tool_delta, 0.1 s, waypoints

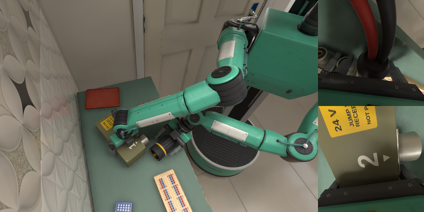R -113 805 348, -7 100 0, 74 6 67, 110. L 71 797 350, -55 78 -30, 67 21 -71, 90. Camera 1624, 4 82 58, 100 -5 0

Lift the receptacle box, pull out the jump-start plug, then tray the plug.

R499500500500501500500 L499501500501501500500
